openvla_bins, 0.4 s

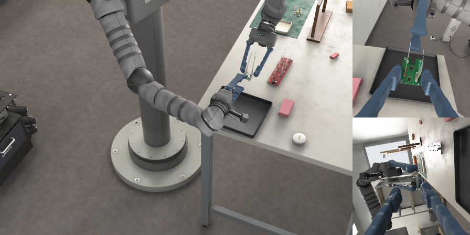R 233 -126 1829, 50 -57 66, -2 75 66, 38. L 281 -179 1895, -37 92 -7, -88 -33 34, 38. Camera 2217, -4 -68 -73

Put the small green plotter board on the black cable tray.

108 151 101 128 128 128 79 109 173 140 144 105 93 0
